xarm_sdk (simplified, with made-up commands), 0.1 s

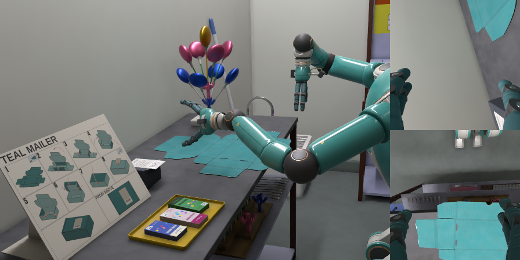R 405 -171 178, 1 0 -100, 0 100 0, 126, tips 0 -75 146, 12 74 147, -12 74 147. L 759 178 176, 91 -38 -18, -6 32 -95, 126, tips 0 75 145, 12 -74 147, -12 -74 147. Base. Camera 140 1588 593, 37 -89 -28, -93 -37 -6
right.set_servo_cartesian([404.9, -170.9, 177.6, 179.9, 0.3, -180.0])
right.set_gripper_position(850)
right.move_thumb(0.0, -74.9, 145.6)
right.move_index(11.5, 73.6, 146.7)
right.move_middle(-11.5, 73.6, 146.7)
left.set_servo_cartesian([758.8, 178.0, 175.7, -101.0, 15.6, -115.9])
left.set_gripper_position(850)
left.move_thumb(0.0, 75.1, 145.4)
left.move_index(11.5, -74.0, 146.6)
left.move_middle(-11.5, -74.0, 146.6)
base.move(0.0, 0.0, 0.0)

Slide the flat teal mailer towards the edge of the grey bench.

right.set_servo_cartesian([404.8, -170.8, 177.3, 179.9, 0.3, -180.0])
left.set_servo_cartesian([750.9, 166.6, 169.9, -111.1, 9.9, -118.6])
base.move(0.1, -0.3, 0.0)
